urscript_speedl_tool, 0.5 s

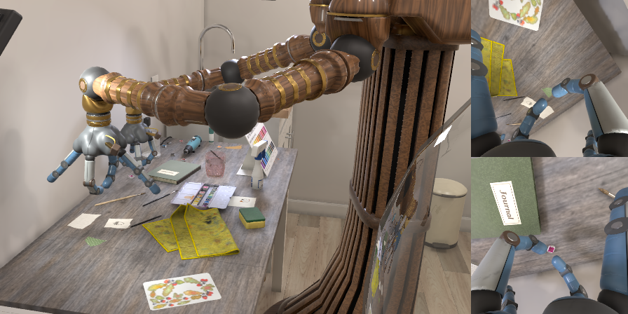R -366 694 1874, 1 100 2, -96 1 -29, 21, tips 0 -20 163, 143 0 160, 0 20 163, -143 0 160. L -333 529 1243, 0 100 0, -21 0 -98, 20, tips 0 20 163, 146 0 157, 0 -20 163, -146 0 157. Base. Camera 749, 1 33 95, 100 -3 0

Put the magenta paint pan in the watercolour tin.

speedl(in_tool([-0.029, 0.034, 0.000, 0.01, 0.01, 0.09]), a=5) # right
rq_move(227) # right
set_thumb([0.000, 0.000, 0.000]) # right
set_index([0.000, 0.000, 0.000]) # right
set_middle([0.000, 0.000, 0.000]) # right
set_ring([0.000, 0.000, 0.000]) # right
speedl(in_tool([0.000, 0.000, 0.000, 0.00, 0.00, 0.00]), a=5) # left
rq_move(228) # left
set_thumb([0.000, 0.000, 0.000]) # left
set_index([0.000, 0.000, 0.000]) # left
set_middle([0.000, 0.000, 0.000]) # left
set_ring([0.000, 0.000, 0.000]) # left
set_base([0.000, 0.000, 0.000])
